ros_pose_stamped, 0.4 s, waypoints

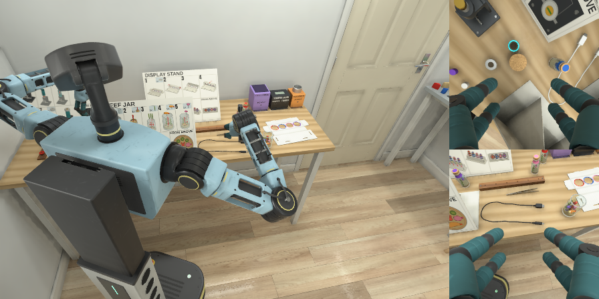R 472 -260 1072, 61 22 -76, 34 -94 0, 50, tips 18 -33 131, 19 33 131, -19 33 131, -19 -33 131. L 440 462 1044, 12 2 -99, 98 -18 11, 66, tips 19 41 131, 19 -41 131, -19 -41 131, -19 41 131. Base. Camera -383 -446 1771, 71 20 -68, 30 -95 3
right_pose: {position: {x: 0.4717, y: -0.2604, z: 1.0724}, orientation: {x: -0.925, y: -0.163, z: -0.338, w: 0.060}}
right_gripper: {position: 0.0496}
right_thumb: {thumb_x: 0.0184, thumb_y: -0.0330, thumb_z: 0.1312}
right_index: {index_x: 0.0186, index_y: 0.0328, index_z: 0.1310}
right_middle: {middle_x: -0.0186, middle_y: 0.0332, middle_z: 0.1314}
right_ring: {ring_x: -0.0186, ring_y: -0.0330, ring_z: 0.1310}
left_pose: {position: {x: 0.4403, y: 0.4618, z: 1.0441}, orientation: {x: 0.766, y: 0.640, z: 0.053, w: 0.030}}
left_gripper: {position: 0.0657}
left_thumb: {thumb_x: 0.0186, thumb_y: 0.0409, thumb_z: 0.1312}
left_index: {index_x: 0.0186, index_y: -0.0410, index_z: 0.1312}
left_middle: {middle_x: -0.0186, middle_y: -0.0410, middle_z: 0.1312}
left_ring: {ring_x: -0.0186, ring_y: 0.0410, ring_z: 0.1312}
base: {forward: 0.0000, left: 0.0000, turn_left: 0.000}

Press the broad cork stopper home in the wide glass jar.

right_pose: {position: {x: 0.4723, y: -0.2606, z: 1.0721}, orientation: {x: -0.925, y: -0.163, z: -0.338, w: 0.060}}
right_gripper: {position: 0.0500}
right_thumb: {thumb_x: 0.0184, thumb_y: -0.0325, thumb_z: 0.1310}
right_index: {index_x: 0.0186, index_y: 0.0327, index_z: 0.1307}
right_middle: {middle_x: -0.0186, middle_y: 0.0341, middle_z: 0.1312}
right_ring: {ring_x: -0.0186, ring_y: -0.0332, ring_z: 0.1311}
left_pose: {position: {x: 0.4445, y: 0.4778, z: 0.9355}, orientation: {x: 0.709, y: 0.705, z: 0.000, w: 0.000}}
left_gripper: {position: 0.0656}
left_thumb: {thumb_x: 0.0186, thumb_y: 0.0408, thumb_z: 0.1304}
left_index: {index_x: 0.0186, index_y: -0.0408, index_z: 0.1306}
left_middle: {middle_x: -0.0186, middle_y: -0.0408, middle_z: 0.1306}
left_ring: {ring_x: -0.0186, ring_y: 0.0408, ring_z: 0.1306}
base: {forward: 0.0001, left: 0.0001, turn_left: 0.000}
